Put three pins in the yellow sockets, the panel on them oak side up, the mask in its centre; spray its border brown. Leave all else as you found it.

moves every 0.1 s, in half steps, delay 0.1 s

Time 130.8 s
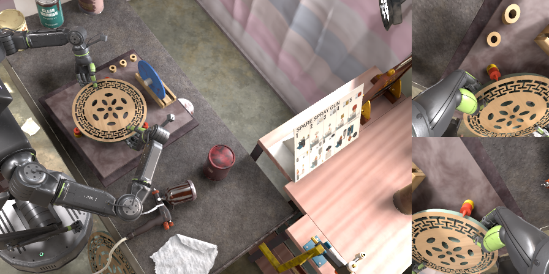C561 R493879447424537554530593480008t515531624i521553626m504554625r488555622l473560609e496841353 L453880495538538416516408465008t515469624i523447625m503446626r488444621l472444609e363853520

hold
hold
hold
Li497519491m501509495r500507497
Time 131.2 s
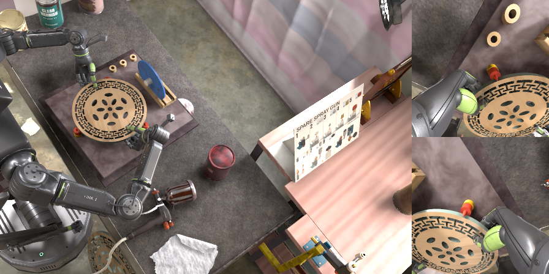C561 R493879447424537554531593480008t515531624i521553626m504554625r488555622l472560609e496841353 L453880495538538416516408465008t515469624i523447625m503446626r488444621l472444609e363853520

hold
hold
hold
Li500520490
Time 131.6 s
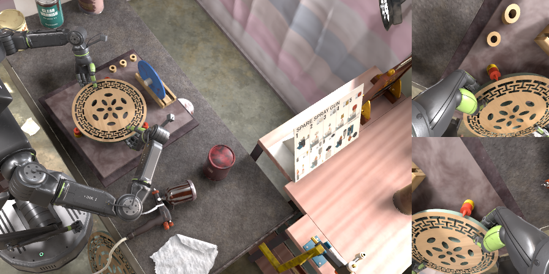C561 R493879447424537554531593480008t515531624i521553626m504554625r488555622l472560609e496841353 L453880495538538416516408465008t514469624i519446625m503446626r486444621l471444609e363853520

hold
hold
hold
Rt504530489i499480491r500496498l500499500 Lt504470488i498518491
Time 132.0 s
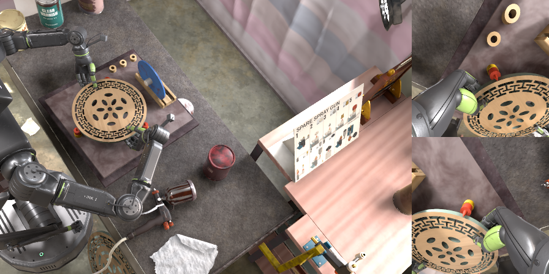C561 R493879447424537554531593480008t515531624i521553626m504554625r488555622l472560609e496841353 L453880495538538416516408465007t515469624i521447625m503446626r486444621l471444609e363853520

Rt502515496i499489496m500497499r500498499 Lt502485496i499509497m501504498r501503499
Rt500499500i501500500m500501500r501500500l501500500 Lt500501500i500499500m500499500r500499500l500499500
Rt500498500i501502500m500502500r501502500l500502500 Lt500502500i500498500m500498500r500498500l500498500
Rt500496500i500505500m500504500r500504500l501503500 Lt500504500i500496500m500496500r500496500l500497500
